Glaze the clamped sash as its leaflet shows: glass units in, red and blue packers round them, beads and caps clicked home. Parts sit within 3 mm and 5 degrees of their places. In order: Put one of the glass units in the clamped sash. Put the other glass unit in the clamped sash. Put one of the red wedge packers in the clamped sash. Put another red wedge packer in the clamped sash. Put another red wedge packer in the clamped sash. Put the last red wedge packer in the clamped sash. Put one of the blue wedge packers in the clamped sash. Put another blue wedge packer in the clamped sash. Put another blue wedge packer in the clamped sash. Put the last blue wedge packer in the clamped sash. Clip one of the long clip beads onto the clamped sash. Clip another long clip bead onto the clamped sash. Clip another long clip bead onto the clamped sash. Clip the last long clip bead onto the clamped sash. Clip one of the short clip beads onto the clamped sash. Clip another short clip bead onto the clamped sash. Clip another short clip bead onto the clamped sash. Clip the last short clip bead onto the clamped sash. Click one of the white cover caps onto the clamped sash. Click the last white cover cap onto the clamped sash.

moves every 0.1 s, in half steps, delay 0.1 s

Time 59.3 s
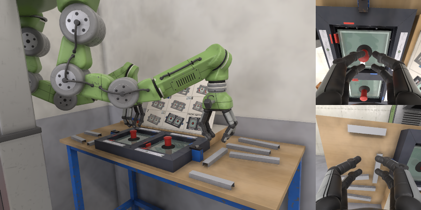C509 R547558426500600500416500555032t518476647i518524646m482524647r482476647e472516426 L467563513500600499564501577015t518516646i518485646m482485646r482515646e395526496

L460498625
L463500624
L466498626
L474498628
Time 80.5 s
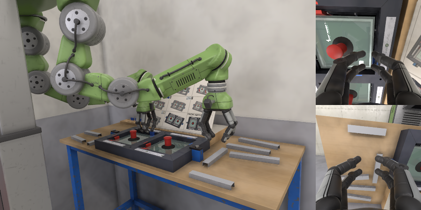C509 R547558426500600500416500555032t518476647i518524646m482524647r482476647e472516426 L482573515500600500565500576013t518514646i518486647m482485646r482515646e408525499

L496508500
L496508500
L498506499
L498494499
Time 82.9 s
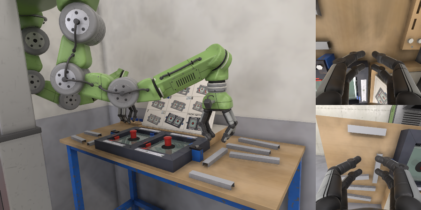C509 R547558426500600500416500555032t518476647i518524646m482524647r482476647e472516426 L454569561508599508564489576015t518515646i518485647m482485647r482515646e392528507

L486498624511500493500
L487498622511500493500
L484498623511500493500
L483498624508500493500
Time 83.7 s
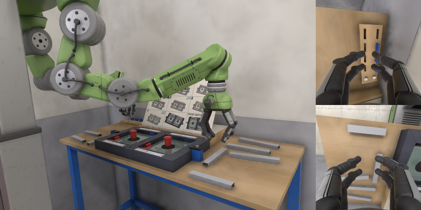C509 R547558427500600500416500555032t518476647i518524646m482524647r482476647e472516426 L447569613516597518563476574015t518515646i518485647m482485647r482515646e397520534

L492516546504498498500
L494512522
L499504506
L500498500503500499500
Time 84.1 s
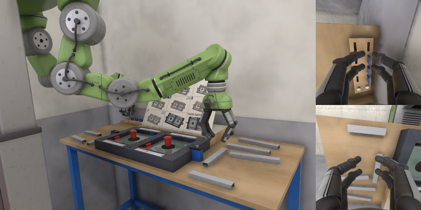C509 R547558427500600500416501555032t518476647i518524646m482524647r482476647e472516426 L445572622517597519562475574015t518515646i518485647m482485647r482515646e398515542

hold
L501500498
L503514502
L506530506
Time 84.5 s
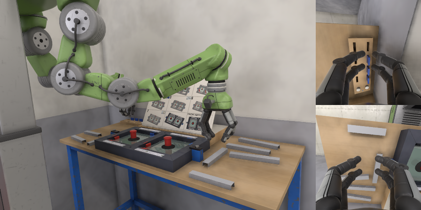C509 R547558427500600500416500555032t518476647i518524646m482524647r482476647e472516426 L446572622517597520562474574015t518515646i518485647m482485647r482515646e398515542

L506532506
L504522505503500499500
L500510500
L498502499
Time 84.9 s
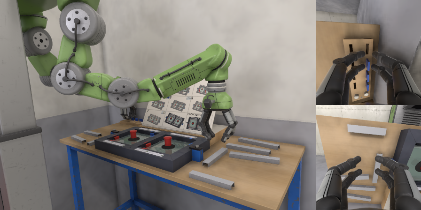C509 R547558427500600500416500555032t518476647i518524646m482524647r482476647e472516426 L447578623517596520562474574015t518515646i518485647m482485647r482515646e399515543

hold
Lt500498500i500503500m500503500r500498500
Lt500495500i500505500m500505500r500496500
Li500505500r500496500
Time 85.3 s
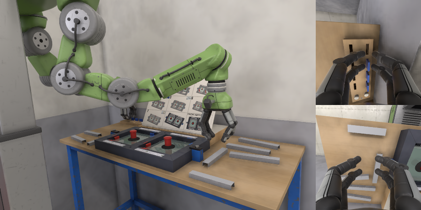C509 R547558427500600500416500555032t518476647i518524646m482524647r482476647e472516426 L447578623517596521562473574013t518514646i518486647m482486647r482514646e399516543

Lt500495500i500505500m500505500r500495500
Lt500495500i500505500m500505500r500495500
Li500505500m500505500r500495500
Lt500495500i500505500m500501500r500499500
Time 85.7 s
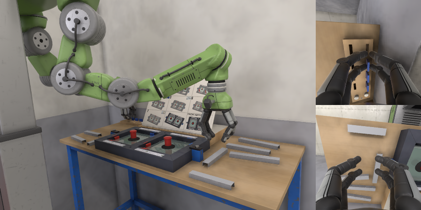C509 R547558427500600500416500555032t518476647i518524646m482524647r482476647e472516426 L447578623517596521562473574000t518508646i518492647m482491647r482510647e399516543

Lt500498499i500504498m500505498r500495498
Lt500495497i500509495m500511495r500490495
Lt500499498i500504497m500506497r500495497
hold
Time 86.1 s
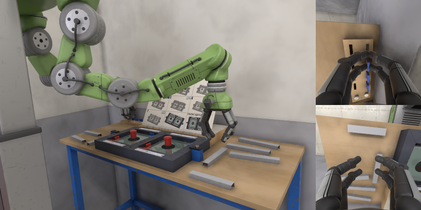C509 R547558427500600500416500555032t518476647i518524646m482524647r482476647e472516426 L447578623517596521562473574000t518506646i518494646m482492647r482509646e399516543

L498496499
L497490498r500495498
L498484496
L498478496
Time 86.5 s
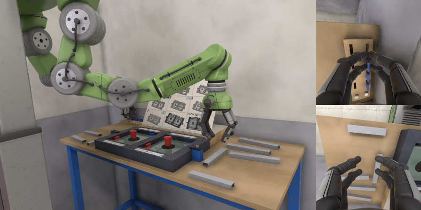C509 R547558427500600500416500555032t518476647i518524646m482524647r482476647e472516426 L447577623517596521562473574000t518507646i518494646m482492646r482509646e399516543

L498474492
L499462481
L504454461499502502500
L512460428499510502500
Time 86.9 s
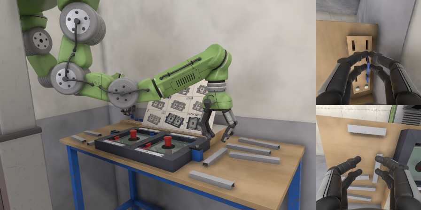C509 R547558427500600500416501555032t518476647i518524646m482524647r482476647e472516426 L447571620517596521562473573000t518507646i518494646m482492646r482509646e398516541

L517472399496516502500
L520486382495526504500
L523496377494536506500
L522502374493546508500
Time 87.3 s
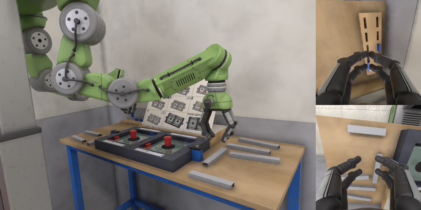C509 R547558426500600500416500555032t518476647i518524646m482524647r482476647e472516426 L451565599518597517573475563000t518507646i518494646m482492646r482509646e396521529

L522502374492554509500
L524500375494558510500
L524500375494560510500
L526500376494560510500
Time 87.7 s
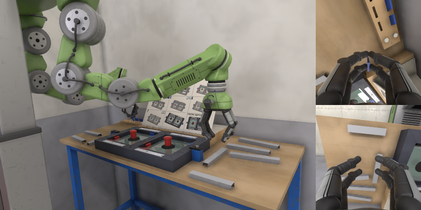C509 R547558427500600500416500555032t518476647i518524646m482524647r482476647e472516426 L457565572516598508593482531000t518507646i518494646m482492646r482509646e394524516

L530502376496560511500
L536502378498558511500
L541500378498558511500
L548500382498560511500
